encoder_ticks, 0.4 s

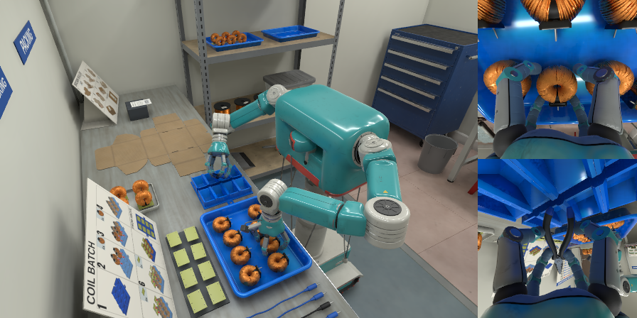R joints 48 38 -28 123 -120 81 153, 468 -83 891, 40 59 -70, -22 81 55, 41, tips 0 -32 122, 38 0 122, 0 22 121, -19 0 121. L joints 82 67 -76 114 -89 82 13, 435 251 823, 0 1 -100, 62 -78 0, 64, tips 0 39 123, 40 0 123, 0 -38 123, -37 0 123. Torso joints 323. Base. Camera 795 757 1604, -37 -73 -58, -88 47 -2
2597,2481,1730,3448,679,2971,3792,41,0,-32,122,38,0,122,0,22,121,-19,0,121,2982,2809,1183,3346,1041,2982,2195,64,0,39,123,40,0,123,0,-38,123,-37,0,123,323,0,0,2048

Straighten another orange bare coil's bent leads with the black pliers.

2596,2481,1730,3449,679,2971,3792,26,-1,-22,118,16,14,116,-10,-9,99,17,6,88,2988,2810,1188,3344,1049,2989,2193,69,0,41,123,41,0,123,0,-41,123,-41,0,123,323,0,0,2048
